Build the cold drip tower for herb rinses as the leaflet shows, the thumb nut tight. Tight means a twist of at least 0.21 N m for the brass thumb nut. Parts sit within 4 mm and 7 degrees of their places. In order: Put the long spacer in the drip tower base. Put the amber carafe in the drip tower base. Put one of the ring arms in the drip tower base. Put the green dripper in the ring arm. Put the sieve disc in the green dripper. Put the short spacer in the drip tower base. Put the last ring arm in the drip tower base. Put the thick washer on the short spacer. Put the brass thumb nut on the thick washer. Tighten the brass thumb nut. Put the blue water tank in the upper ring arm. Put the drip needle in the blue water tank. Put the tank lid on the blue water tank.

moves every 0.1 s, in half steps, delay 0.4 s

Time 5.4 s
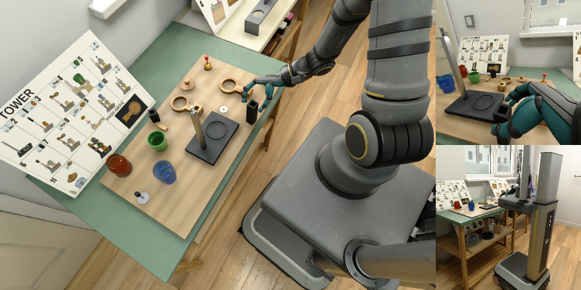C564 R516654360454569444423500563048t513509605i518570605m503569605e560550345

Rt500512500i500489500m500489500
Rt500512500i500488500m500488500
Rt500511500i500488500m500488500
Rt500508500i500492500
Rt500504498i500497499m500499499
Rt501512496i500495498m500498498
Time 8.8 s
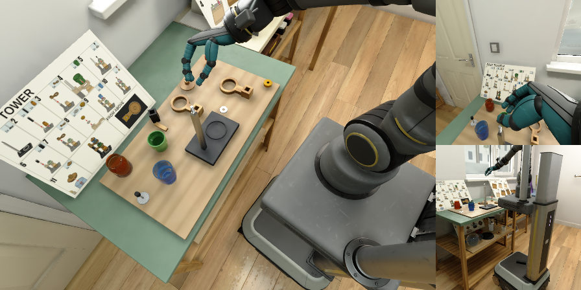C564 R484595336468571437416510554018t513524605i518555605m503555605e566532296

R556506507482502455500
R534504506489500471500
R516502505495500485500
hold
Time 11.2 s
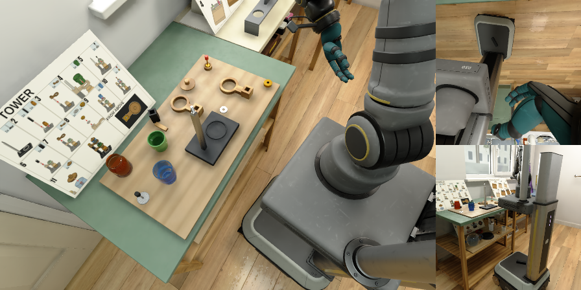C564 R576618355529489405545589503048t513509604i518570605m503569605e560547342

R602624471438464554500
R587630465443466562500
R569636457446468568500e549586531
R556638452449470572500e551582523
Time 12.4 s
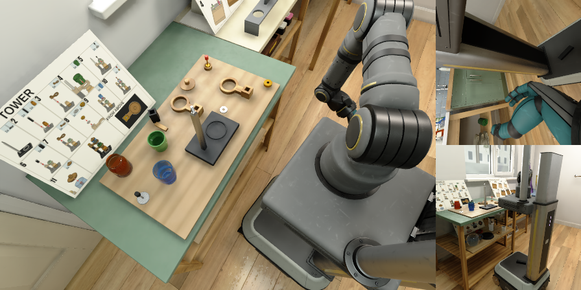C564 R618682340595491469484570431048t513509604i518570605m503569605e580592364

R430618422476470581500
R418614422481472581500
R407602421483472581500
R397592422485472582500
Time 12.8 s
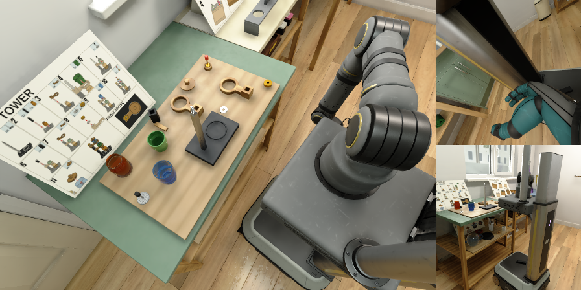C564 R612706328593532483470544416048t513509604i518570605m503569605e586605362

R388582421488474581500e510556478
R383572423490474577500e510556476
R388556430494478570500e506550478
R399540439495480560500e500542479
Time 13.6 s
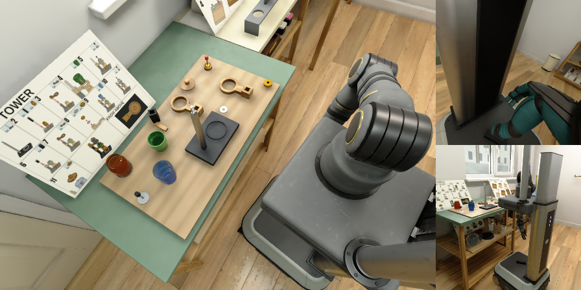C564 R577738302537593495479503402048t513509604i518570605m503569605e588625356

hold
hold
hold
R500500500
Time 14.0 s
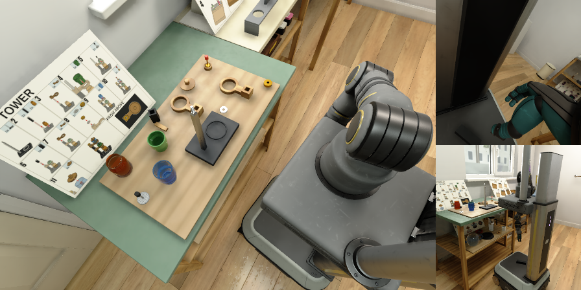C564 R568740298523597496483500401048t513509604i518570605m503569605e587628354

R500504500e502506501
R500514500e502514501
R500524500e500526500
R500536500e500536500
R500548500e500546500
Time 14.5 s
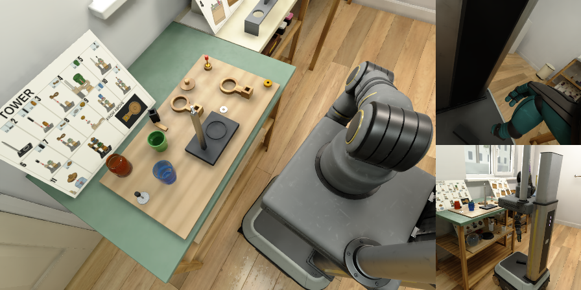C564 R568740298522597496483500401048t513509604i518570605m503569605e588628354

R499558502e499556497
R499562502e499560497
R499560502e499558497
R500556500e500554500
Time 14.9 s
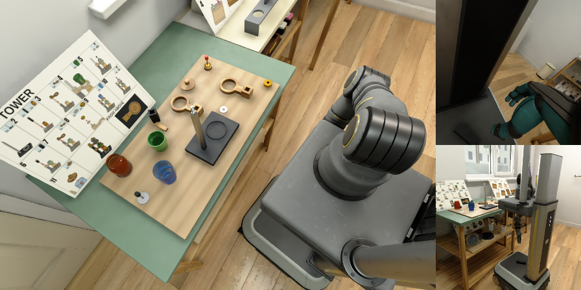C564 R568746298522597496483500401048t513509604i518570605m503569605e588634354

R500552500e500552500
R500552500e500552500
R500550500e500550500
R499548502e500548500
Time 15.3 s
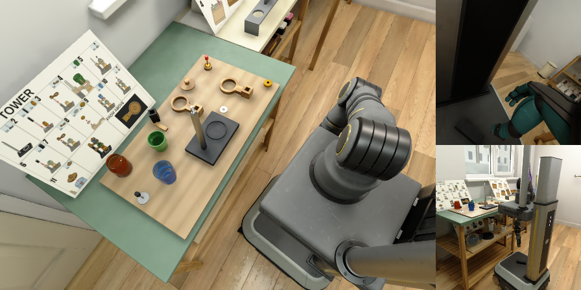C564 R568757298522597496483500401048t513509604i518570605m503569605e588644353

R499546502e500548500
R499546502e500548500
R500550500e500550500
R500550500e500550500
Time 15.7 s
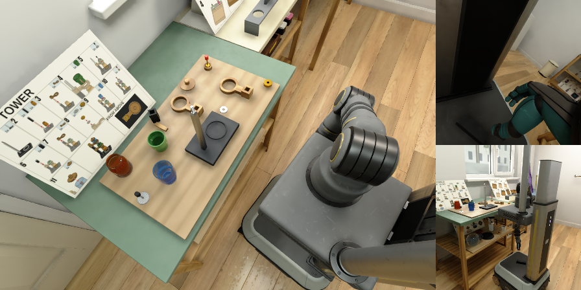C564 R568765298522597496483500401048t513509604i518570605m503569605e588653353

R500548500e500550500
R500550500e500550500
R500548500e499548502
R500548500e500550500
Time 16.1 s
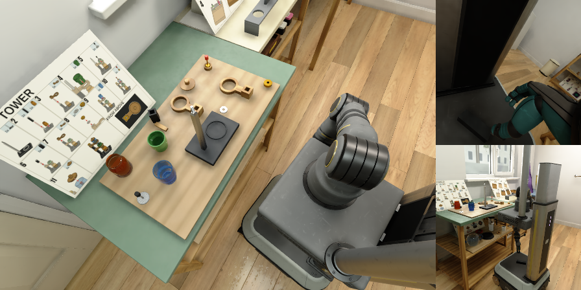C564 R568774298522597496483500401048t513509604i518570605m503569605e588661353

R499548502e500548500
R499548502e500548500
R500548500e500548500
R500548500e500548500
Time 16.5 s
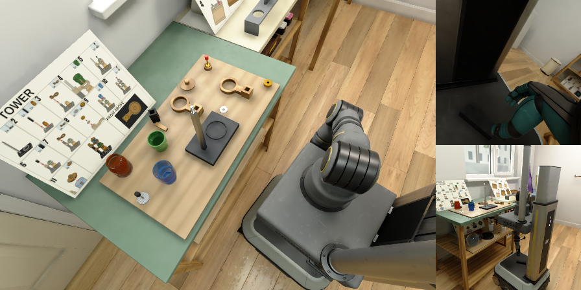C564 R568782298522597496483500401048t513509604i518570605m503569605e588670353

R500546500e500548500
R500548500e500548500
R500544500e501546503
R500536500e501540505
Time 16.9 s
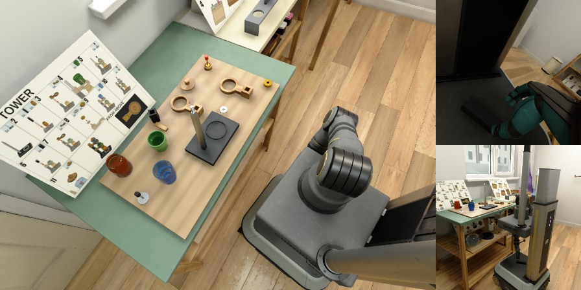C564 R568791298522597496483500401048t513509604i518570605m503569605e588678353

R499524502e501528505
Re501516503
hold
R500502500
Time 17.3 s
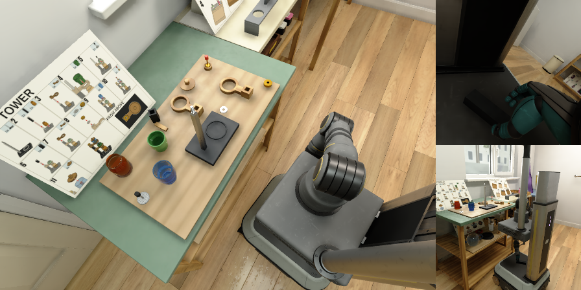C564 R568798298522597496483500401048t513509604i518570605m503569605e588686354

hold
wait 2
R499508497500500496500
R499516497500500493500
R499520497499500490500
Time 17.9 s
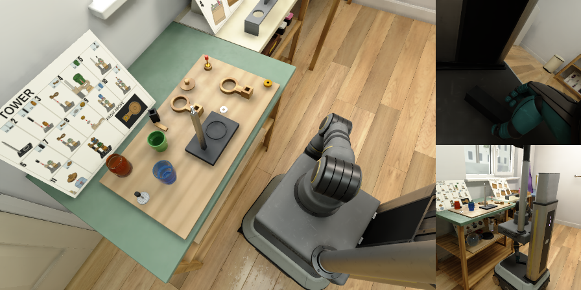C564 R568800298522597496483500401048t513509604i518570605m503569605e588688354

R499518497497500489500
R499512497
R501506498500500496500
hold
hold
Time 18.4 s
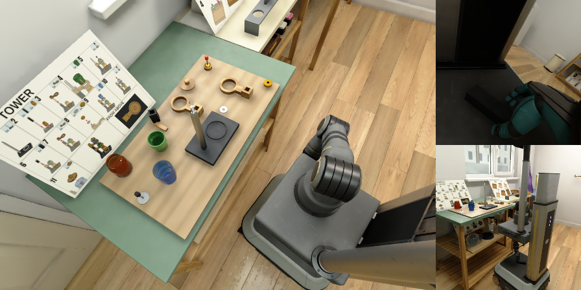C564 R568802298526596496483500401048t513509604i518570605m503569605e586691353

R500500500
hold
Rt500506500i500494500m500494500
Rt500512500i500489500m500489500
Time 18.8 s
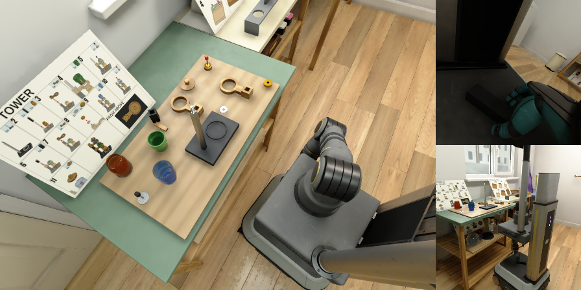C564 R569804297529596495483500401048t513509604i518570605m503569605e585692353

Rt500513500i500488500m500488500
Rt500511500i500488500m500488500
Rt500510500i500492500m500495500
Rt500498500m500499500
Rt500504499i500497499m500498499
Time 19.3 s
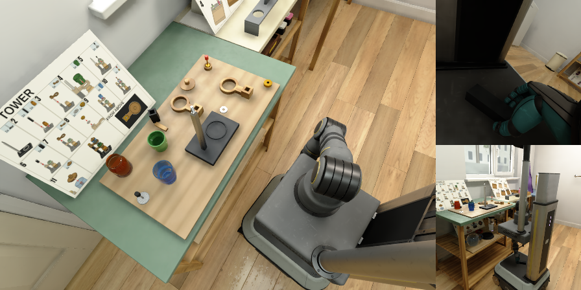C564 R569804297529596496483500401030t513518605i518561605m503560605e584692353

Rt501512496i500493497m500495498
Rt502521493i500489496m500493497
Rt502521493i499488496
Ri499487496m501492497
hold
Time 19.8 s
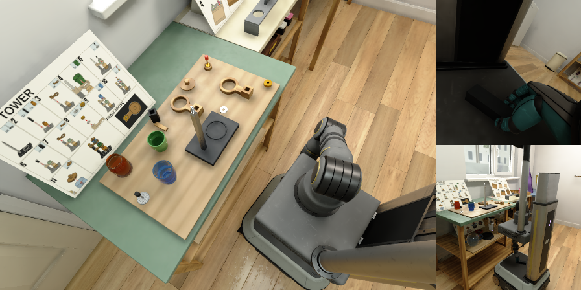C564 R569804297529596496483500401022t513521605i518555605m503556605e584692353

R500494500
R500484500
R499476502
R501472503
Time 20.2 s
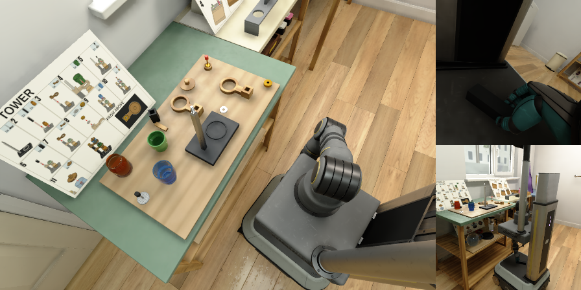C564 R569804297529596496483500401021t513522604i517555605m504556605e584692353

R499476502
R500486500498500499500
hold
hold
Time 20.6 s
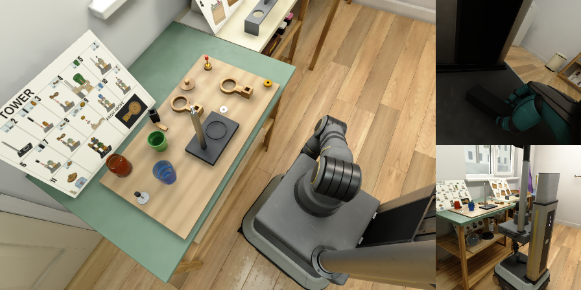C564 R569800297529596496483501401021t513522604i517555605m504556605e585689354

hold
hold
R500494500
R500482500e505484499
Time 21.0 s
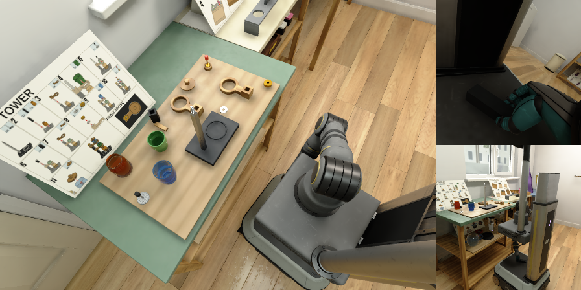C564 R569799297529596495483500401021t513522604i517555605m504556605e585688355

R500470500e506470497
R499456502e504456498
R500446500e502446501
R500434500e501436505
R500436500e500438504
R499442502e499442502
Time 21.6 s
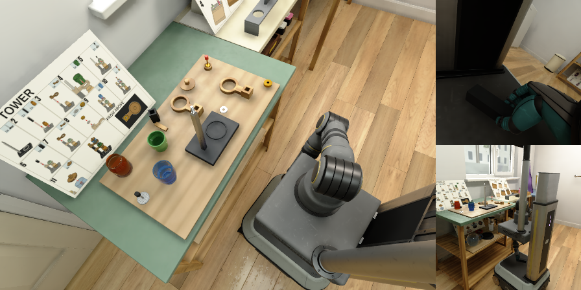C564 R569795297529596495483500401021t513522604i517555605m504556605e585684355

R500444500e500444500
R500444500e500444500
R500442500e500444500
R500444500e500444500
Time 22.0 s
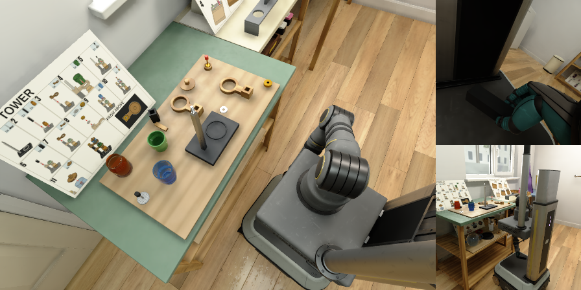C564 R569785297529596495483500401021t513522604i517555605m504556605e585673356

R500444500e500444500
R500446500e500446500
R499446502e500446500
R499444502e500446500
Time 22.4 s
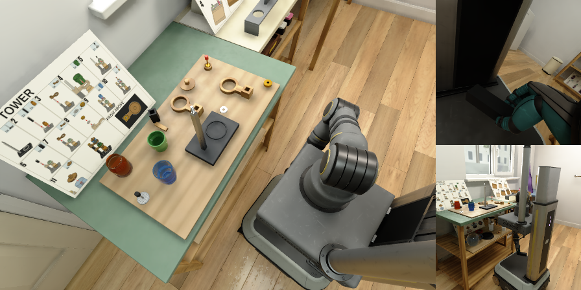C564 R569775297529596495483500401021t513522604i517555605m504556605e585664356

R499444502e500444500
R500444500e500444500
R500446500e500446500
R500446500e500446500
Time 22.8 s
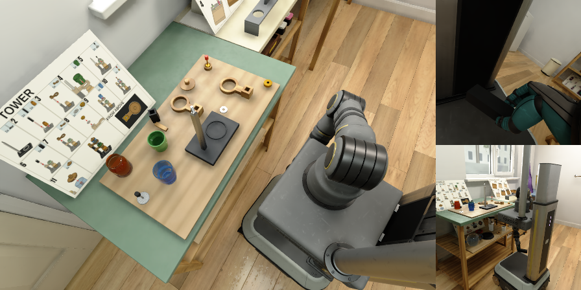C564 R569766297529596495483500401021t513522604i517555605m504556605e585654356

R500450500e501450498
R500460500e500458496
R500474500e500472496
hold
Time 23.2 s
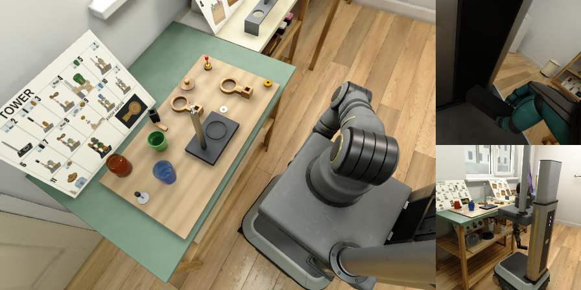C564 R569756297529596495483500401021t513522604i517555605m504556605e585645356

hold
hold
R505494515502504497500
R514490531506508494500
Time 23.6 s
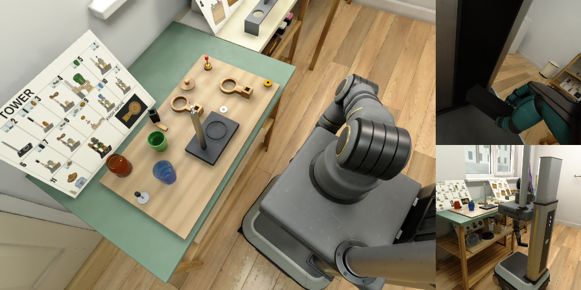C564 R569750297529596495483500401021t513522604i517555605m504556605e585639355

R527480557509516489500
R541472577511524485500
R558458596513530478500e551428509
R572444607516536472500e555414504
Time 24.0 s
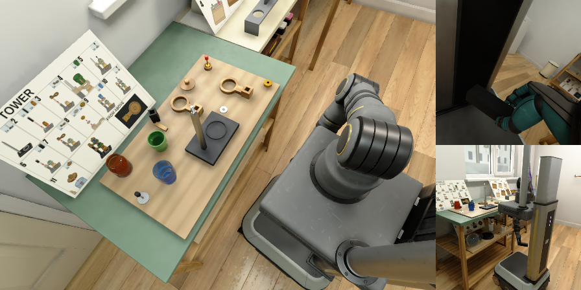C564 R569750298530595495482501402021t513522604i517555605m504556605e586638355

R579426606516538465500e545402506
R582414601516538461500e532396505
R578400589514538455500e519392504
R573390582515536451500e506390501
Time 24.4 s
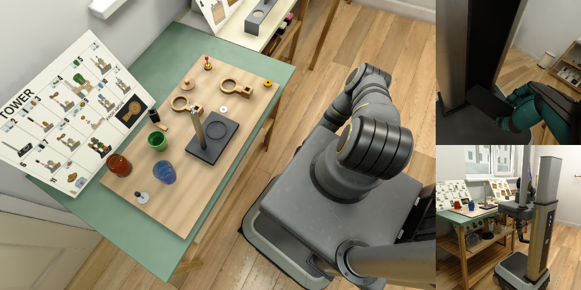C564 R577745312538592497469510405021t513522604i517555605m504556605e593627357

R563378571515534446500
R551370567515530442500
R535364564516526440500
R518362564518522437500e441398498
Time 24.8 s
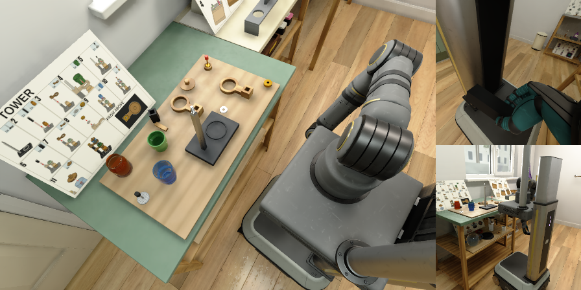C564 R591729329558582494453528416021t513522604i517555605m504556605e598608358

R501360563523516437500e431404492
R484360563527512437500e424410488
R467362564532506440500
R454364563537502445500
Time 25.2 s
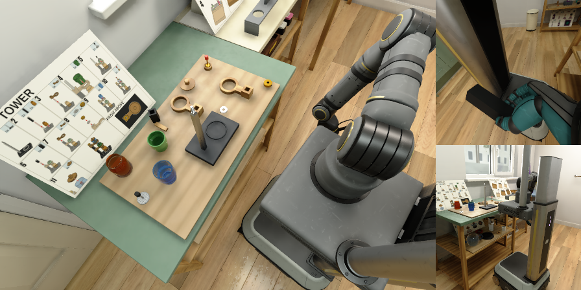C564 R601706340580559489452551429021t513522604i517555605m504556605e591589358

R440368563542498448500
R430372561546494453500
R418378557552490458500
R409380553556486463500e433446447
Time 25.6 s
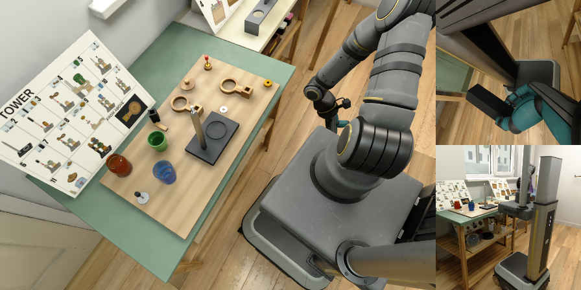C564 R599682351595530490470576443021t513522604i517555605m504556605e578574355

R400384548559484470500
R394386543561482475500
R388390534563480483500
R381392526566478490500
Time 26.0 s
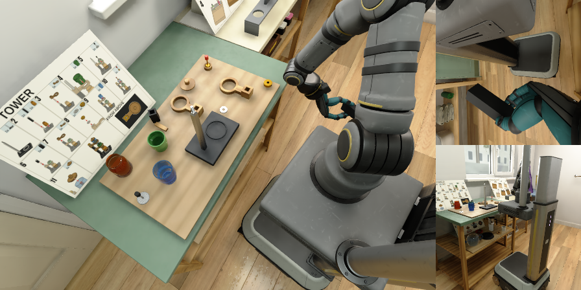C564 R587659361600506499494594467021t513523604i517555605m504556605e565562346

R378394515568476495500
R376396507568474502500
R376400495567472509500
R374402487565472515500
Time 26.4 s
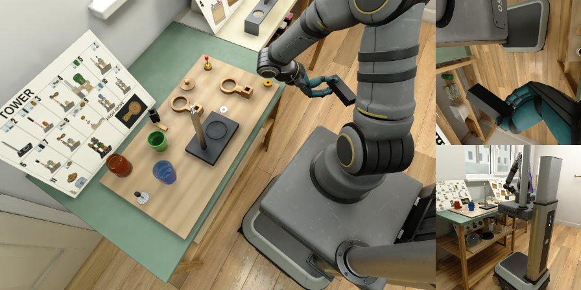C564 R570640368599491508509600503021t513523604i517555605m504556605e556554335

R373404475563470523500
R372408465562468529500
R373412456558466536500
R373416447556466539500
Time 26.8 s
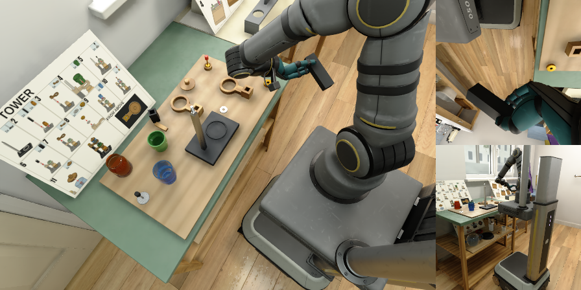C564 R548622369597488519503590543020t513523604i517556605m504556605e552549324

R374422438550464545500
R375428429545462547500
R376436423538460550500
R377446417533458551500e486500487
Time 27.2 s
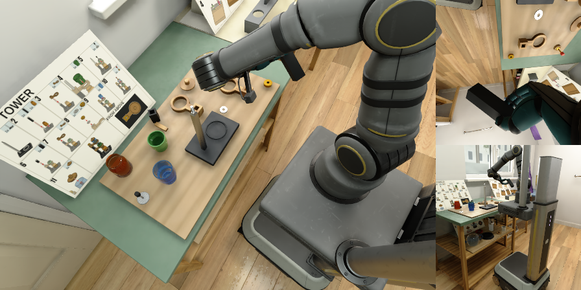C564 R526606364594496534477568570020t513523604i517555605m504556605e551546313

R378458411525458552500
R380470407519458551500
R391484413513460545500
R408496423507464536500
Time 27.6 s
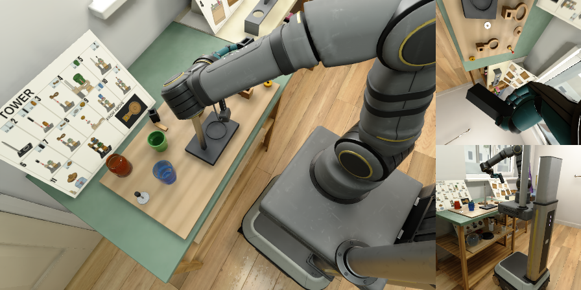C564 R504595352583510555445537575021t513523604i517555605m504556605e550545308

R430504441504472525500
R450506459502480517500
R471506478501488510500
Rt500519494i500486496m499493498
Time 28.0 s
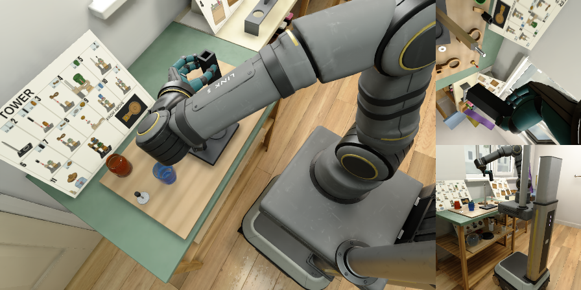C564 R483590337562524575422509562021t513522604i517555605m504556605e545547308

hold
hold
hold
hold
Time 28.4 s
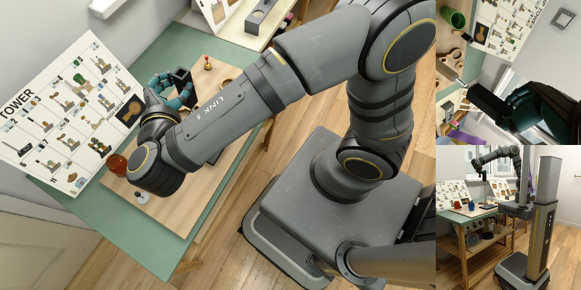C564 R474591330550529582415500552021t513522604i517555605m504556605e541548309

hold
R502498504
hold
hold
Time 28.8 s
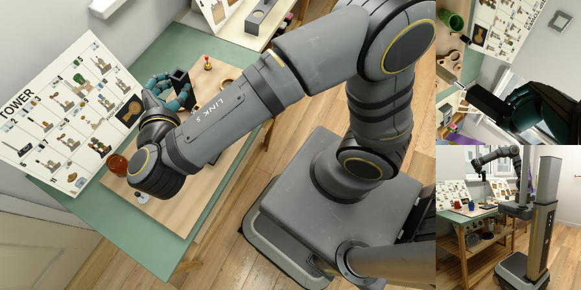C564 R474592330550529582415500552021t512522604i518555605m503556606e541548309

R501500503
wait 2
R506510506501498503500
R509520508501498505500
R508526507
R504526505502500504500
R501532503502500501500
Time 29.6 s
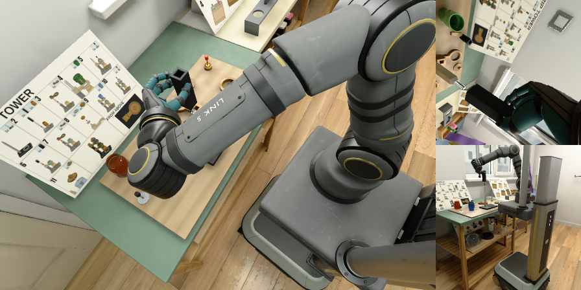C564 R474592330550529582415500552021t512522604i518555605m503556606e542548309

R501538503
R501544503
R501548503
R501554503e471520518
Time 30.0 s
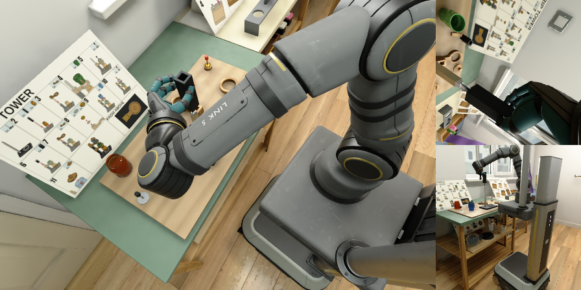C564 R475596331548529583414497551021t512522604i518555605m503556606e541549309

R499564502e463524520
R501586503
R499606502t502519494e442540508
R502622501e435550504
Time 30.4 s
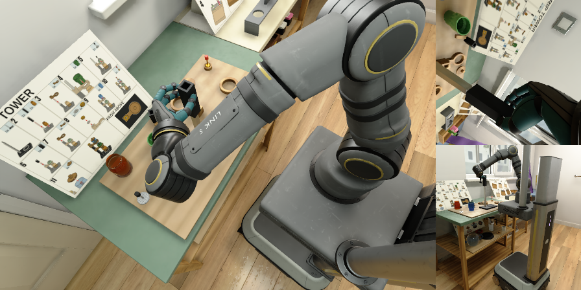C564 R475604331548529583414496551021t512522604i518555605m503556606e537551311

R502628501e431556495
R502630501e432560490
R501626503
R501612503
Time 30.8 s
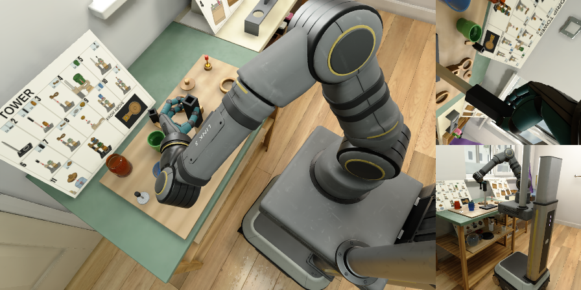C564 R475619331548529583414497551021t512522604i518555605m503556606e527558313

R501592503
R502568501
R502546501
R502526501
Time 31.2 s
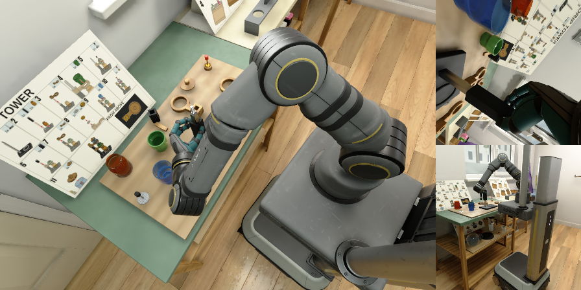C564 R475641331549528583414496551021t512522604i518555605m503556606e516569312

hold
hold
hold
Rt502515496i499490497m501494498
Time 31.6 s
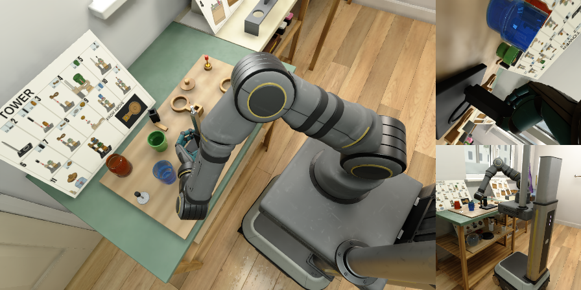C564 R475653331548529583414497551021t512522604i518555605m503556606e511575311

R501500503497500501500t501505499i500496499m500498499
Rt500499500i500501500m500501500
R498498499t500499500
R491488483t500499500i500502500m500502500
R480476467t500498500i500502500m500503500e501490470
R462462455493498505500t500495500i500506500m500506500e507480467
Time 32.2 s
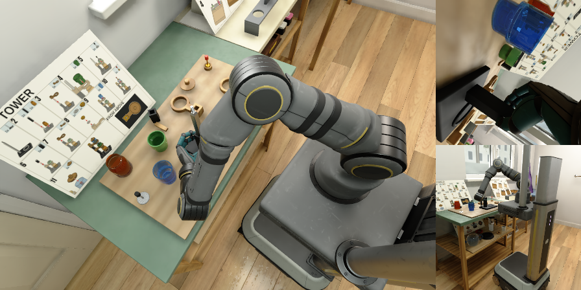C564 R475653331548529583414497551022t512521604i518555605m503556606e511575312

R449454456480498511500t500490500i500511500m500510500
R444458481462496522500t501486500i500515500m500514500
R443466511448494530500t501483500i499517500m501517500
R442474531439494534500t501482500i499518500m501518500
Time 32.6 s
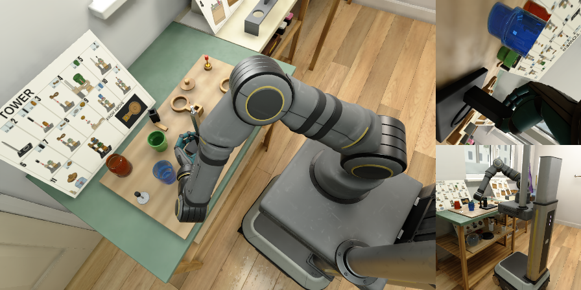C564 R473651328548530582414497551027t512519604i518558606m503559606e511574308

R438480536435494536500t500486500i499511500
R425484533432494537500i500507499m500508499
R414488529432494537500
R403492524432494537500e521504559
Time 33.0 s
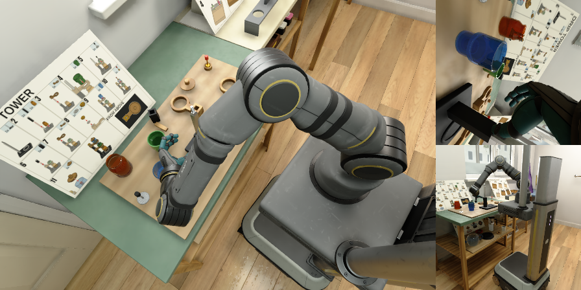C564 R463646325541553574413497550059t513504605i518575606m503575606e518566312

R396496520433494535500e508522562
R393498517433494535500e498536563
R393502512433494535500e493548563
R402506510432496537500e492558565
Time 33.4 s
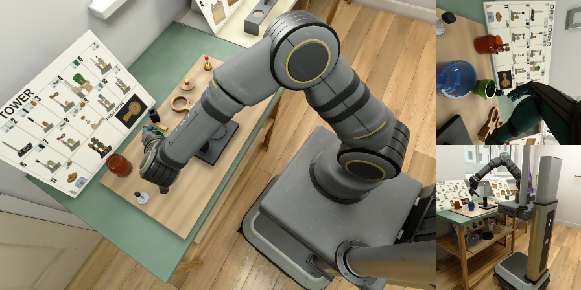C564 R450644329525585547412499548079t513493604i518585605m503586605e525562321

R414508508431496536500
R431512506431496536500
R445514503431496536500
R461518500432496534500
